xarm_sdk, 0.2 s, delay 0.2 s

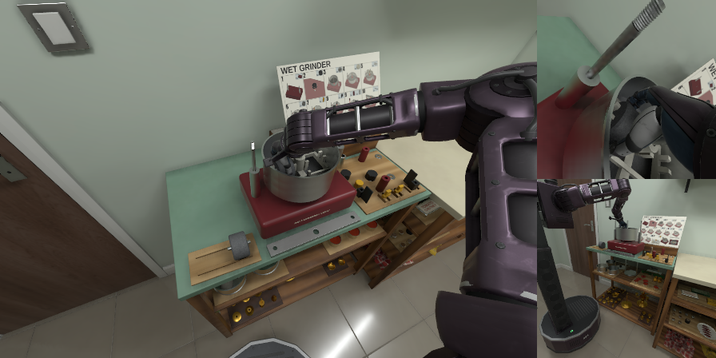R 549 -113 994, 4 -14 -99, 97 25 0, 65, tips 13 0 105, 20 78 106, 6 77 105, -8 36 47, -18 35 43. Base. Head -8 46. Camera 132 -13 1389, 69 -9 -72, -14 -99 0
arm.set_servo_cartesian([549.4, -112.6, 994.0, 179.9, 8.4, 104.7])
arm.set_gripper_position(682)
arm.move_thumb(12.8, 0.2, 104.9)
arm.move_index(20.1, 77.6, 105.6)
arm.move_middle(5.7, 77.4, 105.1)
arm.move_ring(-8.0, 35.6, 47.1)
arm.move_little(-18.2, 34.6, 42.8)
base.move(0.0, 0.0, 0.0)
head.move(-7.9, 46.0)

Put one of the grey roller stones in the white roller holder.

arm.set_servo_cartesian([549.5, -111.7, 1019.3, 179.9, 8.4, 104.7])
arm.set_gripper_position(845)
arm.move_thumb(12.8, -6.9, 104.4)
arm.move_index(20.0, 85.9, 105.6)
arm.move_middle(5.7, 85.8, 105.1)
arm.move_ring(-8.0, 33.6, 51.2)
arm.move_little(-18.2, 33.6, 46.8)
